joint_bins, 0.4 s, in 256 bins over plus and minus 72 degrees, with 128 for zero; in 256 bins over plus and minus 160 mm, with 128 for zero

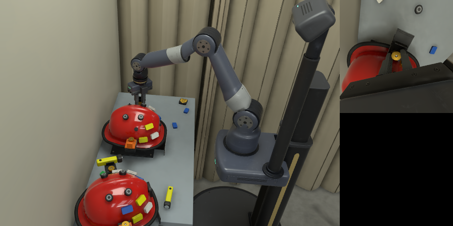R joints 18 41 73 0 64 -147, 551 -160 152, 2 0 -100, -78 -63 -1, 24. Torso joints 495. Base. Camera 362 1166 1125, 2 -79 -61, -100 -7 5

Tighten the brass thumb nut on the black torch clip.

127 128 128 127 129 212 1 128 128 128 128
